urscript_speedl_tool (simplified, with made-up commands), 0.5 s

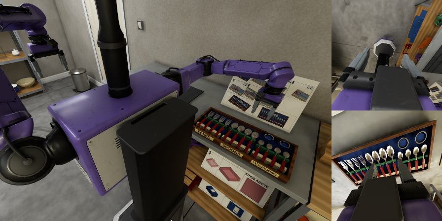R 476 465 608, 1 100 0, 67 -1 -74, 61. L -500 304 682, 0 100 0, 67 0 74, 94. Base. Camera 1486, 2 60 80, 100 -3 0

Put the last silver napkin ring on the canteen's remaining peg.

right: speedl(in_tool([-0.006, -0.020, 0.017, 0.00, 0.00, 0.00]), a=5)
right: rq_move(91)
left: speedl(in_tool([0.000, 0.000, 0.000, 0.00, 0.00, 0.00]), a=5)
left: rq_move(0)
set_base([0.000, 0.000, 0.000])
